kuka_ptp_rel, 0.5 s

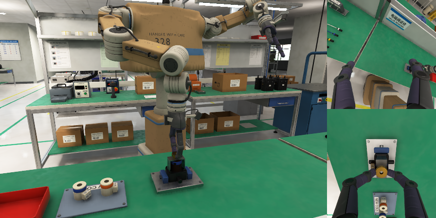R joints 67 14 -84 58 -77 -19 146, 430 -188 108, 0 0 -100, 97 -26 0, 22, tips 0 -20 145, 0 19 146. L joints 15 107 8 138 -58 6 -106, 370 371 456, 60 -21 -77, 16 -91 37, 126, tips 0 75 146, 0 -74 147. Torso joints 660. Base. Camera 955 -515 419, -85 46 -25, 47 88 0

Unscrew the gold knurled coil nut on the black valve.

R: PTP_REL {A1 4.97, A2 -0.51, A3 -11.54, A4 2.42, A5 4.82, A6 8.16, A7 -52.92}
R: GRIP(7.8)
R: SET_thumb({thumb_x 0.0, thumb_y -5.0, thumb_z 3.0})
R: SET_index({index_x 0.0, index_y 7.9, index_z 5.0})
L: PTP_REL {A1 -0.09, A2 0.08, A3 0.08, A4 -0.07, A5 0.06, A6 0.07, A7 0.00}
